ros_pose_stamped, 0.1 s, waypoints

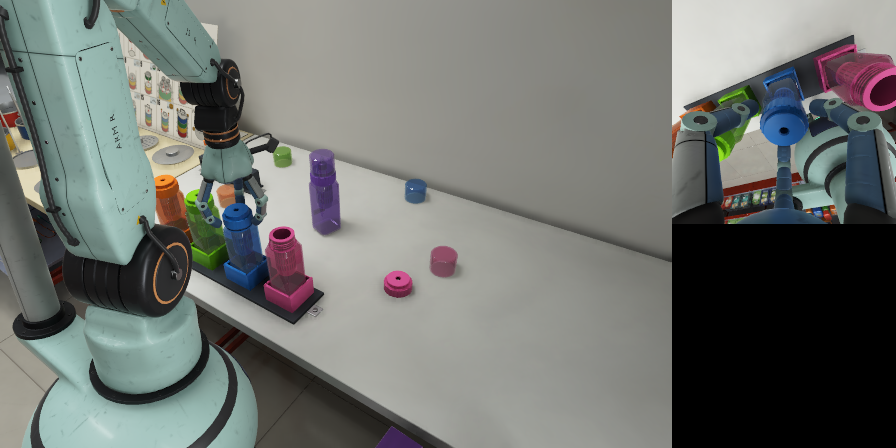R 236 92 165, 0 1 -100, -78 -62 -1, 65, tips 0 -41 146, 36 20 146, -35 20 146. Base. Camera -244 -507 671, 64 49 -59, 58 -81 -5
pose: {position: {x: 0.2358, y: 0.0925, z: 0.1645}, orientation: {x: -0.900, y: 0.435, z: 0.000, w: 0.003}}
gripper: {position: 0.0655}
thumb: {thumb_x: 0.0000, thumb_y: -0.0406, thumb_z: 0.1459}
index: {index_x: 0.0355, index_y: 0.0203, index_z: 0.1463}
middle: {middle_x: -0.0352, middle_y: 0.0204, middle_z: 0.1462}
base: {forward: 0.0000, left: 0.0000, turn_left: 0.000}

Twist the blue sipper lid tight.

pose: {position: {x: 0.2353, y: 0.0933, z: 0.1625}, orientation: {x: -1.000, y: 0.018, z: 0.001, w: 0.003}}
gripper: {position: 0.0665}
thumb: {thumb_x: 0.0000, thumb_y: -0.0408, thumb_z: 0.1460}
index: {index_x: 0.0367, index_y: 0.0202, index_z: 0.1463}
middle: {middle_x: -0.0359, middle_y: 0.0210, middle_z: 0.1462}
base: {forward: -0.0002, left: 0.0002, turn_left: 0.000}
